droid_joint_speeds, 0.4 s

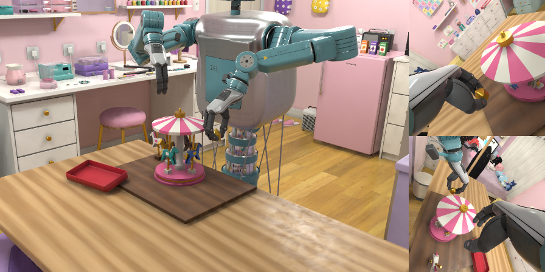R joints 84 -1 -54 78 59 -84 9, 533 102 283, -1 -1 -100, 55 84 -1, 47, tips 15 16 125, 24 77 125, 6 77 125. L joints 121 71 -124 119 58 -53 60, 505 331 178, -1 1 -100, -100 0 1, 17, tips 16 -29 124, 24 -64 125, 6 -59 125. Torso joints 272. Base. Camera 1366 1157 587, -66 -68 -33, -72 69 2

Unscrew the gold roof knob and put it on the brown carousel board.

[0.43, -0.43, -0.62, -0.81, 0.41, 0.59, 0.05, 0.52, 0.000, 0.000, 0.000, 0.000, 0.000, 0.000, 0.000, 0.000, 0.000, -0.78, -0.19, 0.03, -0.28, -0.80, 0.39, 0.56, 0.97, 0.000, 0.000, 0.000, 0.000, 0.000, 0.000, 0.000, 0.000, 0.000, 0.000, 0.000, 0.000, 0.000]
